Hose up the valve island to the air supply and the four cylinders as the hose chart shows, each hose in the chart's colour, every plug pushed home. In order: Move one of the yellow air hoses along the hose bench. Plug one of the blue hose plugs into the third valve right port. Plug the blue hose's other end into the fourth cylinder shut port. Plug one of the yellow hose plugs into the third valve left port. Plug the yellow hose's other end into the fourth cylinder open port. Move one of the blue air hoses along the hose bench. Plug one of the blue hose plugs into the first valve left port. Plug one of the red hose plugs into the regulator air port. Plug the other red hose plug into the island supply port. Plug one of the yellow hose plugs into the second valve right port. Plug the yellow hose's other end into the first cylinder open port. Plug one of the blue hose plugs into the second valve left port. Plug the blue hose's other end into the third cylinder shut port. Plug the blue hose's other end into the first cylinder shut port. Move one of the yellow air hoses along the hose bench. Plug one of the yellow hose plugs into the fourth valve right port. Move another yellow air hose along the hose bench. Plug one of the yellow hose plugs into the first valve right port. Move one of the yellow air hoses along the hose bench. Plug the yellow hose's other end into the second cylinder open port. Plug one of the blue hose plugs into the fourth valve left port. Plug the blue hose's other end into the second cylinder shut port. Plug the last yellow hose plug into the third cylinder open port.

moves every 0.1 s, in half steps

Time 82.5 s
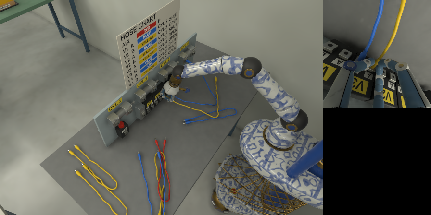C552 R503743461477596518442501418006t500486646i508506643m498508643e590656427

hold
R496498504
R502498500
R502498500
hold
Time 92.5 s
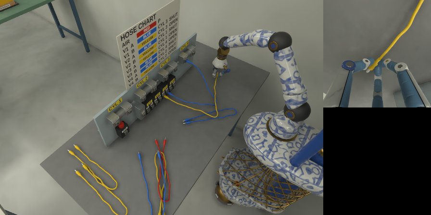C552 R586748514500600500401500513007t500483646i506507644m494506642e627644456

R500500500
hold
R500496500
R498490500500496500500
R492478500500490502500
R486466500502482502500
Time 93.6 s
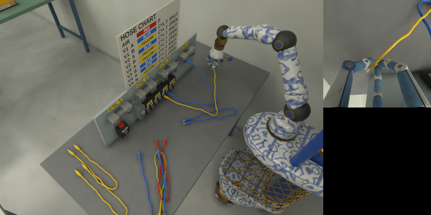C552 R576727513496600503407497463006t500484646i506507644m494506642e629641453

R454430502506438502500t500522488i480485483m517488486
R456430502506438502500t500523487i479484481m518487485
R458434500508440502500t500522487
R458444502508446502500
R460456506506454502500
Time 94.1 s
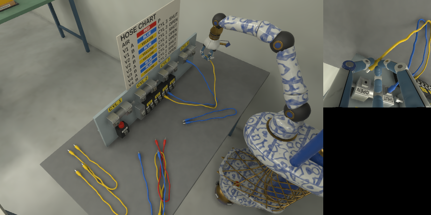C552 R564709514492599507440501420006t500484645i505507644m494506642e628642453

R464474508504466502500
R470494510504478500500
R476506512502486500500t500520489i482485485m515488488
R482514512t500515492i487488489m510491492
R488516510
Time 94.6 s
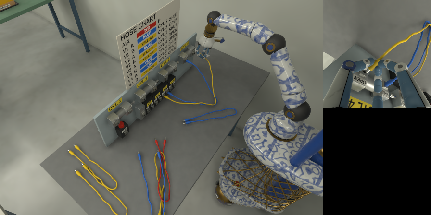C552 R557709517491599507454502411006t500484645i506507644m494506642e623648457

R492510506
R494506502
R498502500502500500500
R500500500
hold
hold
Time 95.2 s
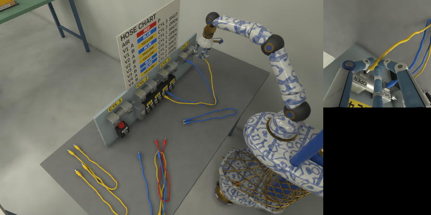C552 R556710518491599508454503411006t500484645i506507644m494506642e622649458

R502498504500498500500
R500498508
R496504508
R492506506
R490506504
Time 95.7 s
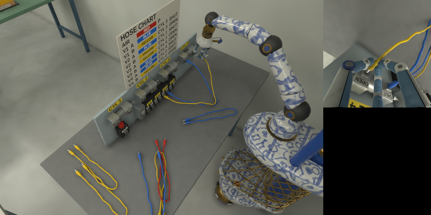C552 R555711519491599507454502411006t500484645i506507644m494506642e621651459

R490506504
R492504504
R496502504
R498498504
R498496502500500502500
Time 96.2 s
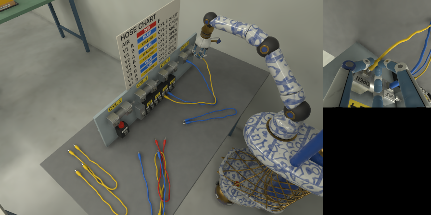C552 R553712520491599508454502411006t500484645i506507644m494507642e619653460

R498496502502500502500
R498494502502500502500t500517491i486487488m512490491
R496492504502500502500t500519490i483485486m514488489
R496492504502500502500t500521488i481484483m517487486
Rt500522487i480483482m518486485
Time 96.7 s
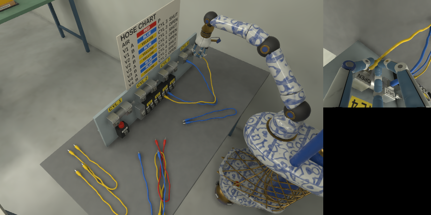C552 R553711521489599509454503411006t500484645i506507644m495507642e619653460

hold
hold
R498498502504500506500
R498498502508500510500
R498498504508502512500
